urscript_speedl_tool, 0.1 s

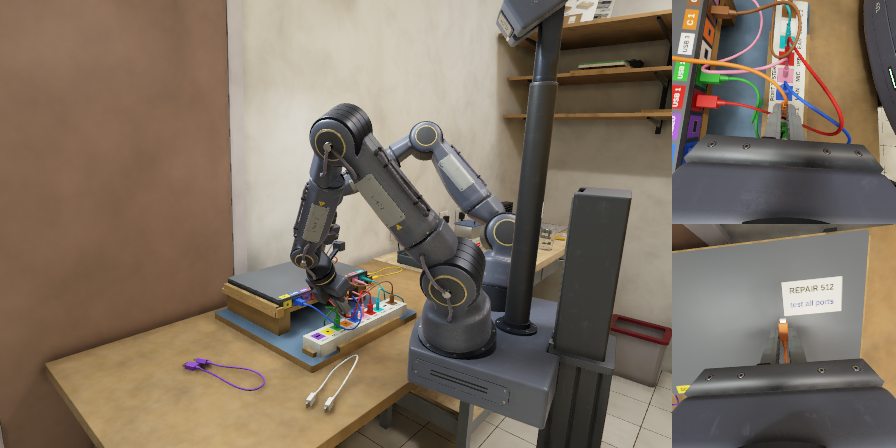R -55 388 1275, -19 97 18, 69 0 72, 12. L 29 442 1039, 40 81 43, 72 1 -69, 8. Base. Camera 543, 0 21 98, 100 -2 0

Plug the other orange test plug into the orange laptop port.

speedl(in_tool([0.000, 0.000, 0.000, 0.00, 0.00, 0.00]), a=5) # right
rq_move(255) # right
speedl(in_tool([-0.032, -0.008, 0.036, 0.00, 0.00, 0.00]), a=5) # left
rq_move(255) # left
set_base([0.000, 0.000, 0.00])
